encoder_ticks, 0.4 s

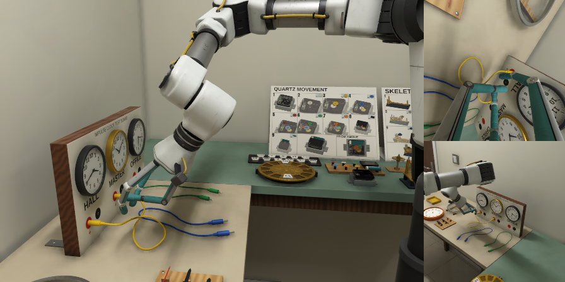R joints 95 29 -117 107 -133 71 -74, 596 -107 88, 59 -14 -79, 77 -19 61, 32, tips 0 28 181, 17 10 200, -18 10 200. Torso joints 456. Camera 405 567 433, 3 -96 -27, -100 -3 0
3130,2381,717,3261,531,2852,1208,32,0,28,181,17,10,200,-18,10,200,456

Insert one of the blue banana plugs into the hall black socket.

3125,2405,783,3197,795,2938,1294,32,0,28,181,17,10,200,-17,10,200,460
